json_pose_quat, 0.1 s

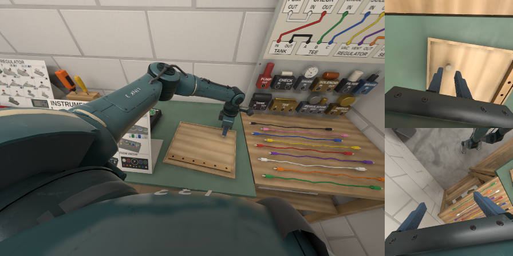R 313 -475 438, 0 0 -100, 0 100 0, 110. L 574 130 62, 0 1 -100, -98 -21 0, 28. Base. Head 31 47. Camera 97 41 571, 58 35 -73, 52 -86 0
{"right": {"position": [0.313, -0.475, 0.438], "rotation": [0.001, 0.000, 1.000, -0.001], "gripper": 0.110}, "left": {"position": [0.574, 0.130, 0.062], "rotation": [0.001, -0.779, 0.627, 0.003], "gripper": 0.028}, "base": [0.000, 0.000, 0.000], "head": [0.541, 0.821]}

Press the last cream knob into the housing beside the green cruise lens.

{"left": {"position": [0.574, 0.130, 0.047]}, "head": [0.540, 0.820]}
